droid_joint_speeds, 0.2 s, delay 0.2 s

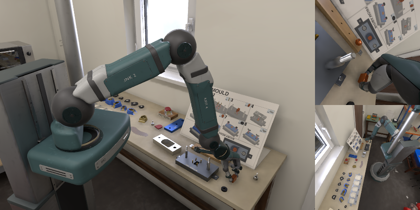R joints -34 58 107 -26 -29, 523 311 23, 27 -17 -95, 54 84 0, 13, tips 14 26 124, 15 65 126, 7 43 71. Torso joints 730. Base. Camera 479 -449 682, -31 85 -43, 94 34 -2

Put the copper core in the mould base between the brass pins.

[0.04, -0.01, -0.06, 0.19, 0.61, 1.00, 0.000, 0.000, 0.000, 0.000, 0.000, 0.000, 0.000, 0.000, 0.000, 0.000, 0.000, 0.000, 0.00]
